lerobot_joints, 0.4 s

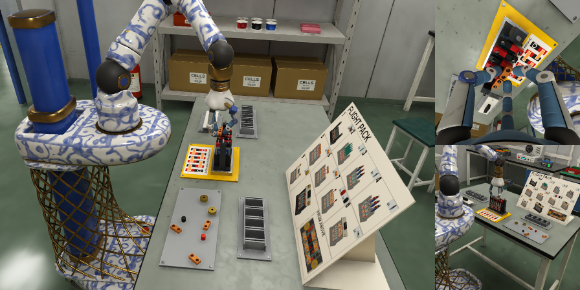R joints -55 41 -84 125 50 61 125, 410 -59 123, 1 1 -100, -100 1 -1, 24, tips 0 -20 147, 17 10 146, -17 10 147. Torso joints 527. Base. Camera 439 -1007 658, -3 85 -53, 100 6 4
{"j1.pos": -55.4, "j2.pos": 41.2, "j3.pos": -83.7, "j4.pos": 124.9, "j5.pos": 49.8, "j6.pos": 60.8, "j7.pos": 124.8, "grip.pos": 17, "thumb_x.pos": 0.0, "thumb_y.pos": -20.4, "thumb_z.pos": 146.6, "index_x.pos": 17.1, "index_y.pos": 9.9, "index_z.pos": 146.1, "middle_x.pos": -17.4, "middle_y.pos": 10.0, "middle_z.pos": 146.6, "t1.pos": 526.8, "forward.pos": 0.0, "left.pos": 0.0, "turn_left.pos": 0.0}

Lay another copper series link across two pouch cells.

{"j1.pos": -56.0, "j2.pos": 41.4, "j3.pos": -85.1, "j4.pos": 122.8, "j5.pos": 47.8, "j6.pos": 63.1, "j7.pos": 126.7, "grip.pos": 9, "thumb_x.pos": 0.0, "thumb_y.pos": -13.1, "thumb_z.pos": 146.6, "index_x.pos": 11.6, "index_y.pos": 6.4, "index_z.pos": 146.9, "middle_x.pos": -12.1, "middle_y.pos": 6.4, "middle_z.pos": 146.6, "t1.pos": 526.8, "forward.pos": 0.0, "left.pos": 0.1, "turn_left.pos": 0.0}
